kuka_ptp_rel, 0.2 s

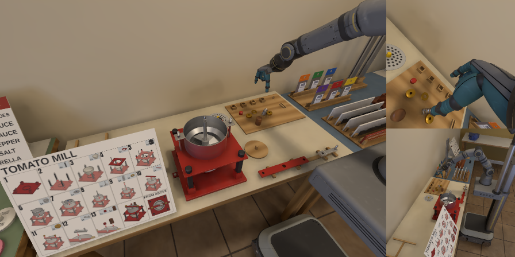R joints -25 32 -17 96 5 17 7, 590 98 974, 0 0 -100, 100 2 0, 50, tips 13 -3 105, 13 81 106, 5 37 63. Torso joints 590. Base. Camera -19 595 1409, 71 -19 -68, -31 -95 -6

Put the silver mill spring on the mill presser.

PTP_REL {A1 -0.87, A2 1.57, A3 -0.56, A4 1.97, A5 -2.75, A6 -4.78, A7 -2.30}
GRIP(35.8)
SET_thumb({thumb_x 0.1, thumb_y 8.0, thumb_z 0.2})
SET_index({index_x 0.0, index_y -1.5, index_z 0.2})
SET_middle({middle_x 0.2, middle_y 0.4, middle_z -1.3})
